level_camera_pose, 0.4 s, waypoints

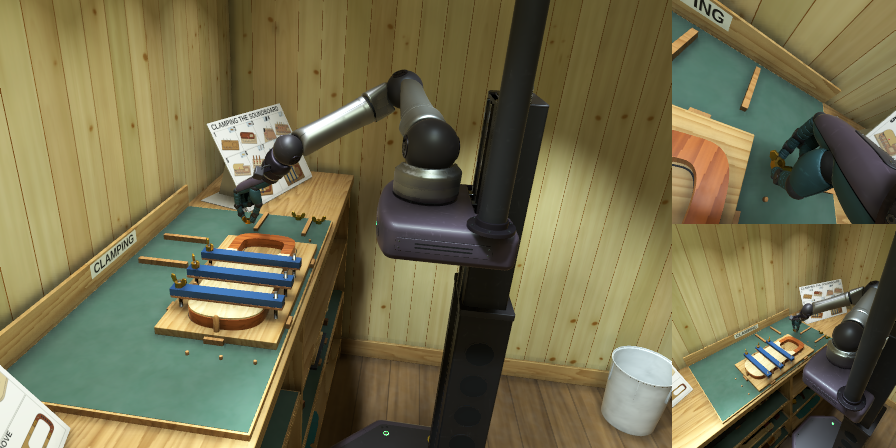R -214 572 1308, 0 100 1, -92 0 39, 4, tips 15 34 124, 16 60 125, 6 45 63, -10 43 56, -22 42 51. Base. Camera 647, 2 41 91, 100 -5 0
R446643577500600501408500539004t500500500i500500500m500500500r500500500l500500500 B500500500

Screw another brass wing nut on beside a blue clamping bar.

R454638549500600501414499551000t501516494i503483494l501499501
